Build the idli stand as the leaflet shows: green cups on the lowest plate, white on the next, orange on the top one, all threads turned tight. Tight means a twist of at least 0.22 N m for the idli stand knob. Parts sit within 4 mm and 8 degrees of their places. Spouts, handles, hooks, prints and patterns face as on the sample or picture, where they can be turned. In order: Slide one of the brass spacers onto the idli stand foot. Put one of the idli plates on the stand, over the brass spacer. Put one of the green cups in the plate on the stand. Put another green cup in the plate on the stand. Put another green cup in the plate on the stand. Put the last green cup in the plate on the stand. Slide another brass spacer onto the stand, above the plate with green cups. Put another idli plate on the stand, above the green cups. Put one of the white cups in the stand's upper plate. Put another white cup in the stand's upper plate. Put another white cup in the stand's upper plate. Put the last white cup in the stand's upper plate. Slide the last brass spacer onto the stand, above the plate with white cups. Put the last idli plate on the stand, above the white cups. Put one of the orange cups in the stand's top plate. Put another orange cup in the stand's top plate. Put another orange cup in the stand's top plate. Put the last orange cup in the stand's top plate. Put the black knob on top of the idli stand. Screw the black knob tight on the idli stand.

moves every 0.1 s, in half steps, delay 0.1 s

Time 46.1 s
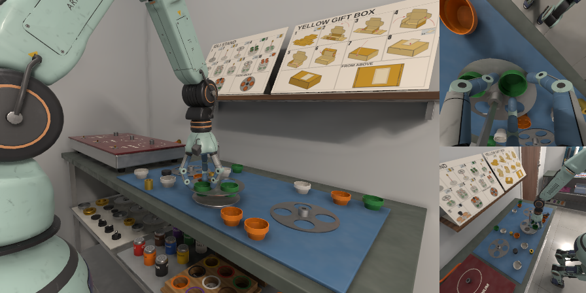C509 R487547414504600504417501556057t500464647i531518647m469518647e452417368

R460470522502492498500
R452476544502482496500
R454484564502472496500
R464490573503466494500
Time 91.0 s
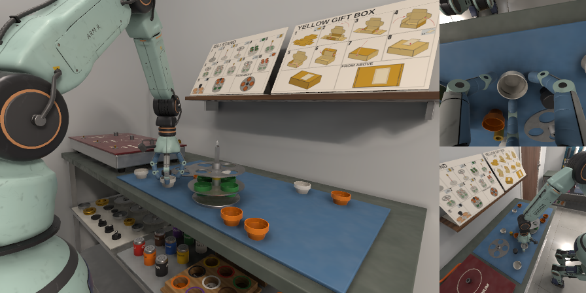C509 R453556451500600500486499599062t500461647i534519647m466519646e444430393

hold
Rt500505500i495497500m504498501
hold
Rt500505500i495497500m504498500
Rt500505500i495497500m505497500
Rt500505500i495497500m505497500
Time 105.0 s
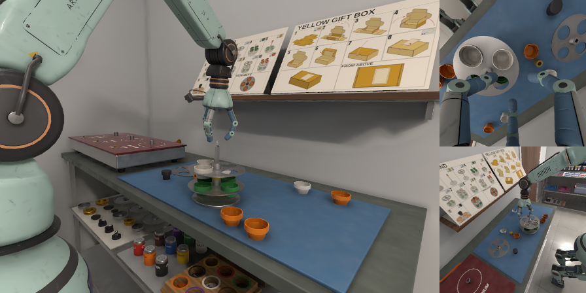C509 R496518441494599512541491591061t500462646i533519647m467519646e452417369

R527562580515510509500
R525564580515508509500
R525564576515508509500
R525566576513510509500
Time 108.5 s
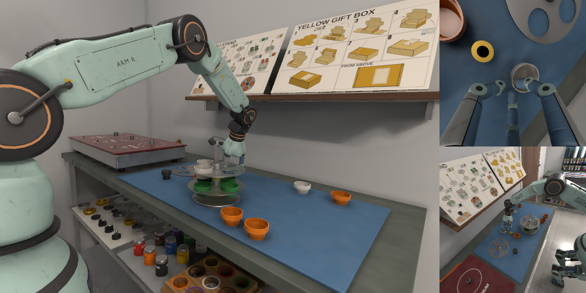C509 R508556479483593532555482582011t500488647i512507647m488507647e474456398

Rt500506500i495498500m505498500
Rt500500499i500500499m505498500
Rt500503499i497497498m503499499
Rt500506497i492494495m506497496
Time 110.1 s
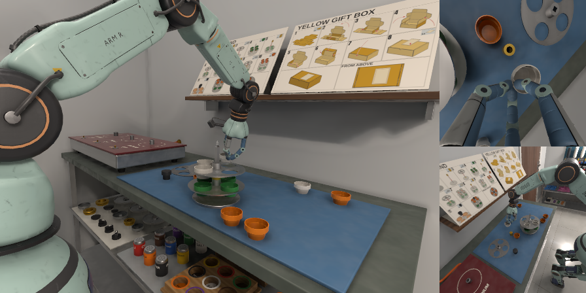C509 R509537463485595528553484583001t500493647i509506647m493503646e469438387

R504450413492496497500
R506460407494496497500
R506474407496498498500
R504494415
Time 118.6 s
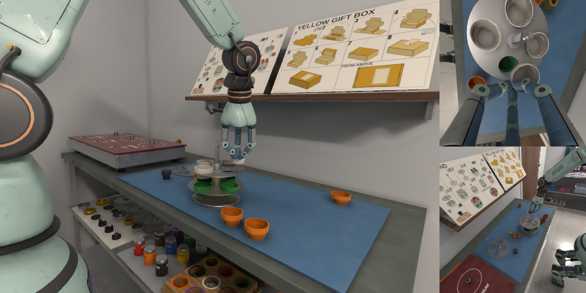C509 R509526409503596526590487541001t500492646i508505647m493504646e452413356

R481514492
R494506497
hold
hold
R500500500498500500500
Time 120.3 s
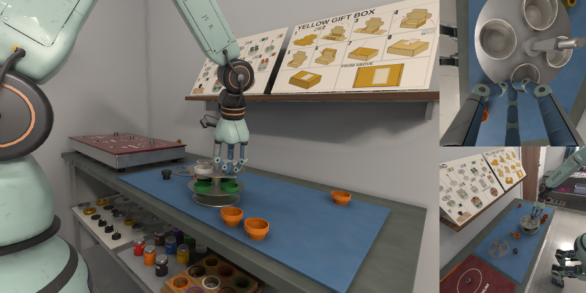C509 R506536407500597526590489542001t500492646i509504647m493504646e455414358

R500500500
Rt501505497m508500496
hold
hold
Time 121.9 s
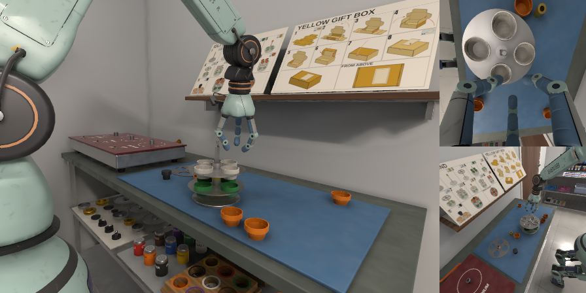C509 R511519420499598522594493534040t500473646i524514646m475514646e453414359

R499510600490518501500
R485522598490520501500
R470532595492520503500
R462540588492520503500
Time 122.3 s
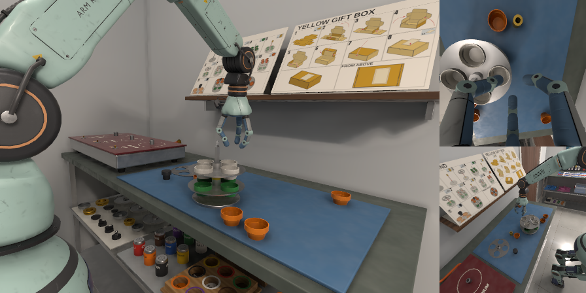C509 R510522441500599513598498521040t500473646i524514646m475514646e459422372

R455544582492520501500
R451550577490518501500
R448558571490518501500
R450564565492518501500
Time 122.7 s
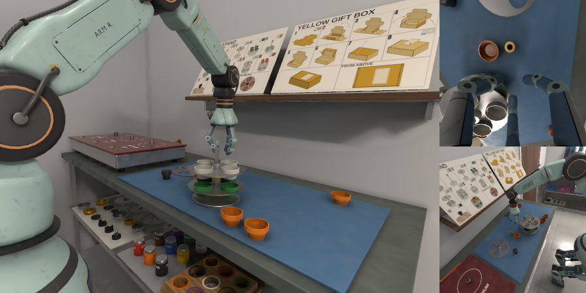C509 R501533459500600505600500506040t500473646i524514646m475514646e460432387

R460564548494514501500
R469564533496510500500
R483550518
R493532507
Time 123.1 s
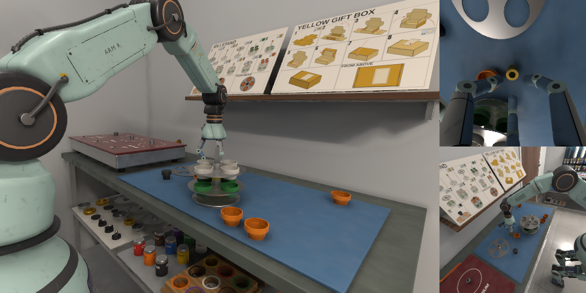C509 R493547469499600500600501497040t500473646i524514646m475514646e460444399

R498514502
R500504500
hold
hold
R502508498
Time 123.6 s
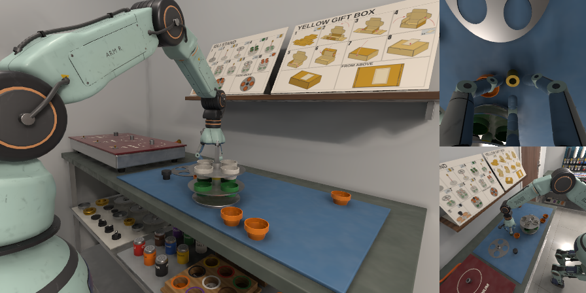C509 R492550469499600500600501497040t500473646i524514646m475514646e460446401

R502518498
R500528500
R500532500
R500528500
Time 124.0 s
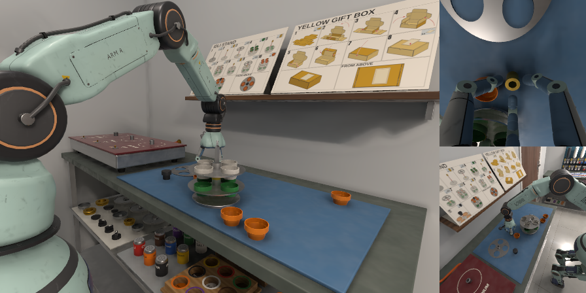C509 R492554469499600500600501497040t500473646i524514646m475514646e460448401

R500520500
hold
hold
hold
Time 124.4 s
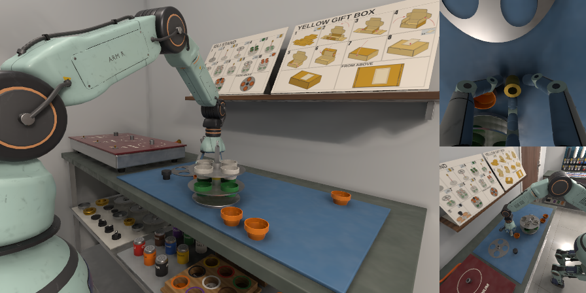C509 R492558469499600501600501497040t500473646i524514646m475514646e461450403

Rt500504500i496498500m503498500
hold
Rt500504500i496498500m503498500
Rt500504500i496497500m503498500
Rt500504500i496497500m503498500
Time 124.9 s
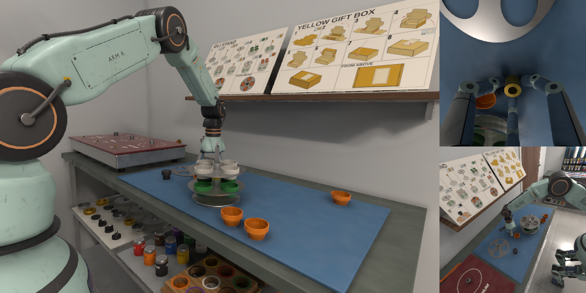C509 R492558469499600501600501497033t500477646i521512647m478513646e461450403

Rt500504500i496497500m503498500
Rt500504500i496498500m504498500
Rt500499500i499500500
Rt500501500i499499499m500501500
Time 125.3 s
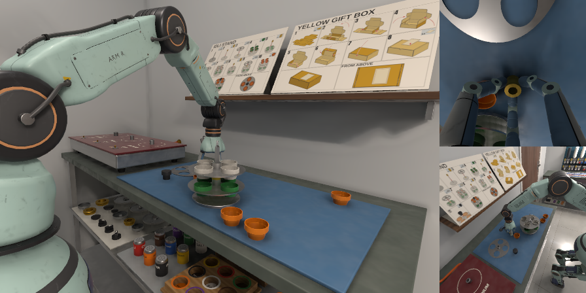C509 R492558469499600501600501497025t500480647i518510647m481511646e461450403

Rt500505498i494496497m505497498
Rt500510496i488493494m509494495
Rt500511495i485491492m513492493
R500494500
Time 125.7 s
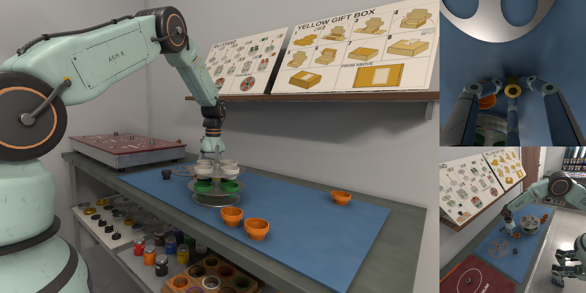C509 R492558469499600500600501497023t500481646i516510646m482510646e461450403

R500482498t500509496i489493494m510495495
R501460494t500507497i491494496m508496497
R501436488
R504418474m509495496
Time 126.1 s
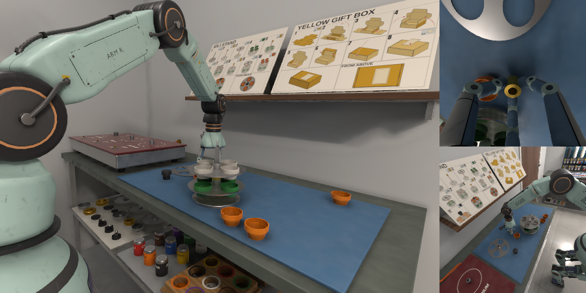C509 R492552468500600501600501497023t500481646i516510646m482510646e460447401

R506408455500498500500t500509496i489492494m511494495
R507412443t500510496i487491493m512493494
R506414433500498500500m513493494
R508420429
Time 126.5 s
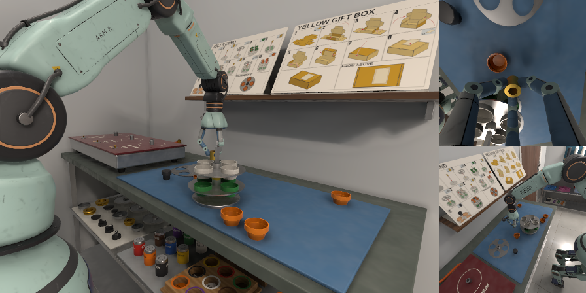C509 R493532458500600501600500498022t500482646i516509646m483510646e458434390

R509422425498498500500
R509424421498496500500m512493494
R509428421
R511438419498498500500
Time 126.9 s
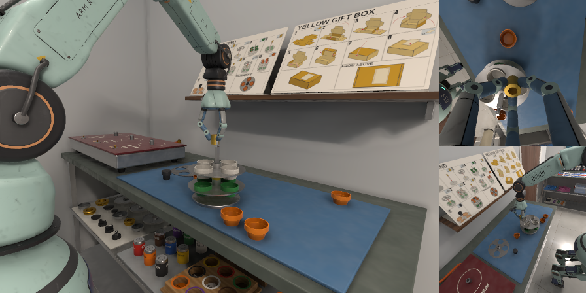C509 R495516441500600502600500500022t500481646i516509646m483510646e453421375

R509460423
R508482435
R506500455
R504508476
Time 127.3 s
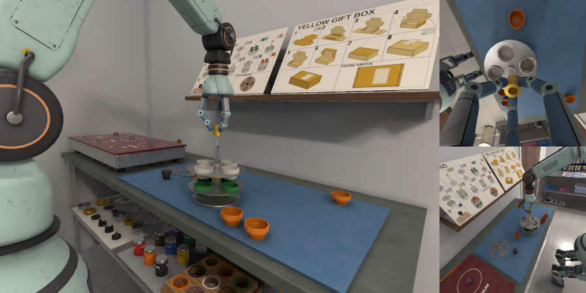C509 R496509426500600501600500501022t500481646i516509646m483510646e448413363

hold
hold
hold
R500508500500498502500
R500514500502498504500
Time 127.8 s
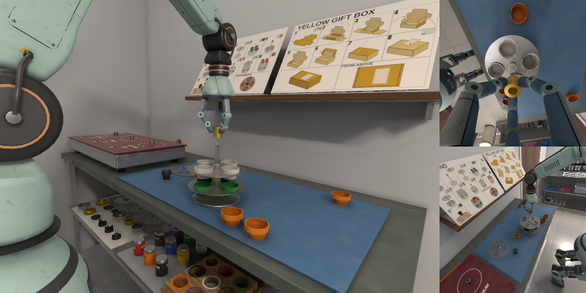C509 R497510424500600501600500501022t500481646i516509646m483510646e447413361

R502520500
R500524500
R500526500
R500526500
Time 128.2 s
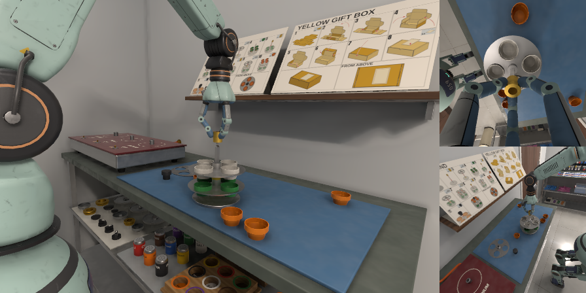C509 R497514424498600502600502501022t500481646i516509646m483510646e449414363

R500530500
R500536500
R500544500
R500546500
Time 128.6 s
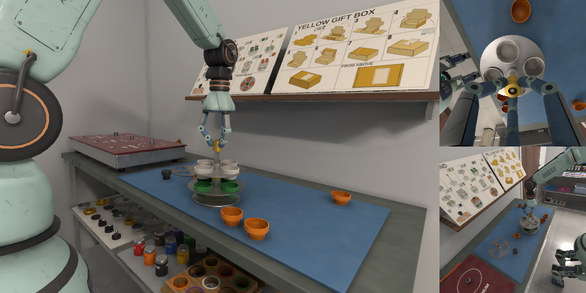C509 R497521424498600502600502501022t500481646i516509646m483510646e451415365

R500534500
R500522498
R500510498
R500502500
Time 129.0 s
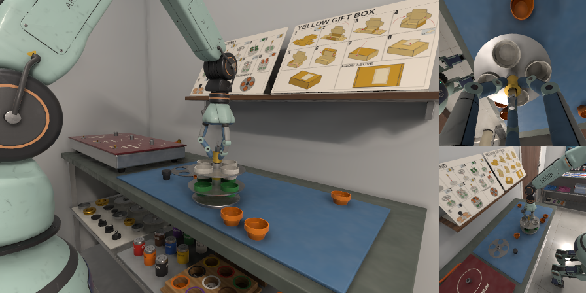C509 R497529424498600502600502501022t500481646i516509646m483510646e453417368

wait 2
Rt500506498i493496497m506496497
R500500500t500499500i499500500m501500500
R500498500t500498500i502501500m498501500
R500496500t500496500i504502500m497502500
R500490500t500492500i507504500m493504500
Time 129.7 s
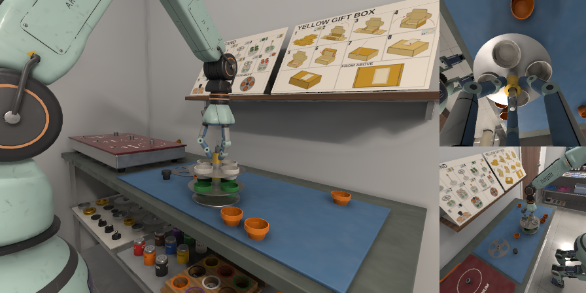C509 R497529424498600502600502501026t500479647i518510647m481510646e453417368

R500480502
R498456502t500496500m497502501
R497438506
R492434521
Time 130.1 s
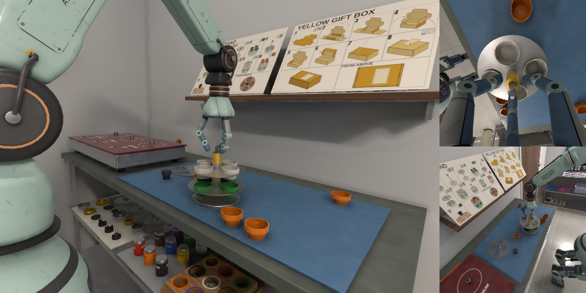C509 R497522424498600502600502501040t500472647i524514647m476514647e451416366

R483442540500498500500
R475472562
R469504579500498500500
R467530585
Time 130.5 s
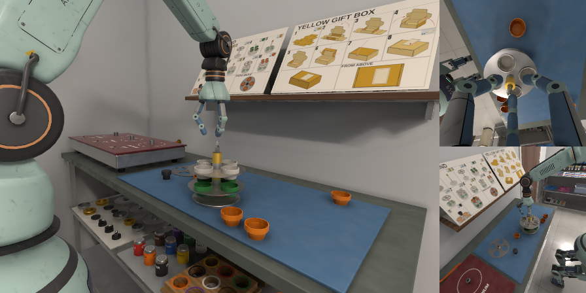C509 R493513435499600502600501502040t500472647i524514647m476514647e449415366

R467542583500498500500
R467546581
R467550583502498500500
R469550581502496500500
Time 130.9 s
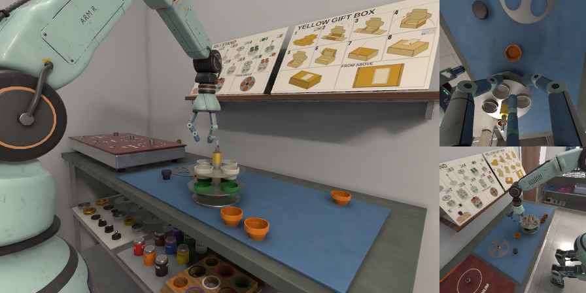C509 R486521453499600501600501504040t500472647i524514647m476514647e451423380

R467552581
R467550579500498498500
R467550581500498498500
R469550581502498500500
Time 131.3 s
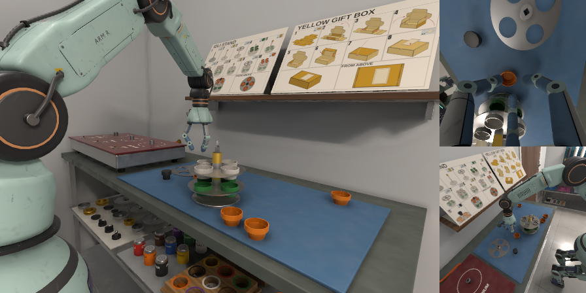C509 R479533471499600500600501506040t500472647i524514647m476514647e452435395

R469552579502496500500
R469552581
R469550577
R472546569
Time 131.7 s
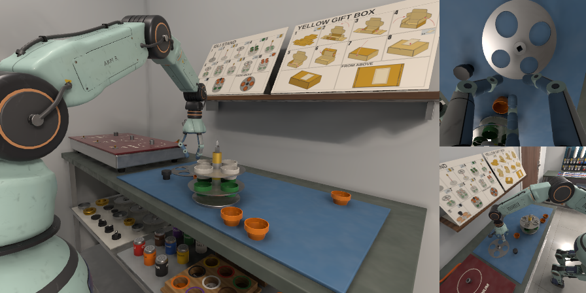C509 R472544489499600500600501508040t500472647i524514647m476514647e450452409

R477542558502498500500
R485530539
R490518525
R495508512
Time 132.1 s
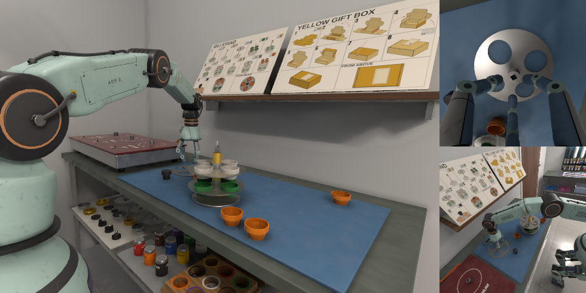C509 R468552501499600500600501509040t500472647i524514647m476514647e448469418

hold
hold
hold
hold
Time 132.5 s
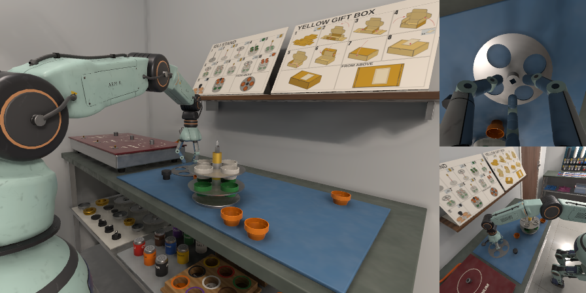C509 R467552502499600501600501509040t500472647i524514647m476514647e447472419

R502506500
R502514498
R502522498498500500500
R502526500
R500526500
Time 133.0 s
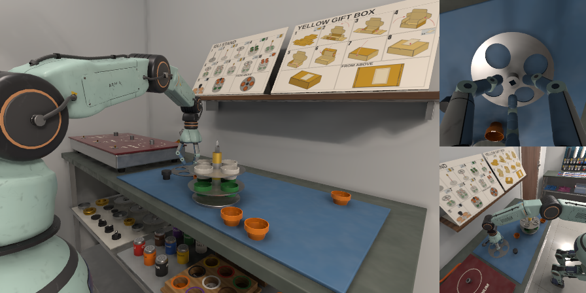C509 R468555501499600501600501509040t500472647i524514647m476514647e448473419

R500516500
R500508500
hold
hold
